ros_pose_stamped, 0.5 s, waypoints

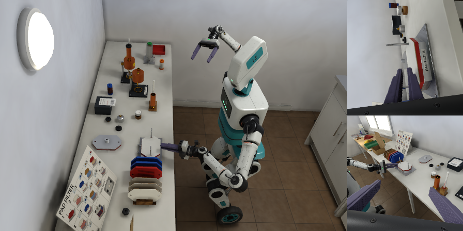R 228 -407 390, 55 67 -50, 62 -73 -28, 128. L 533 99 84, 86 -46 -20, -22 1 -98, 13. Base. Camera 755 1380 1553, -15 -72 -68, -99 14 7
right_pose: {position: {x: 0.2277, y: -0.4066, z: 0.3901}, orientation: {x: -0.833, y: -0.233, z: -0.413, w: 0.286}}
right_gripper: {position: 0.1280}
left_pose: {position: {x: 0.5326, y: 0.0990, z: 0.0842}, orientation: {x: -0.428, y: 0.646, z: -0.557, w: 0.298}}
left_gripper: {position: 0.0130}
base: {forward: 0.0000, left: 0.0000, turn_left: 0.000}

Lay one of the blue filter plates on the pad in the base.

right_pose: {position: {x: 0.2280, y: -0.4069, z: 0.3899}, orientation: {x: -0.833, y: -0.233, z: -0.413, w: 0.286}}
left_pose: {position: {x: 0.5869, y: 0.1653, z: 0.1511}, orientation: {x: -0.658, y: 0.567, z: -0.422, w: 0.260}}
left_gripper: {position: 0.0259}
base: {forward: -0.0001, left: -0.0001, turn_left: 0.000}
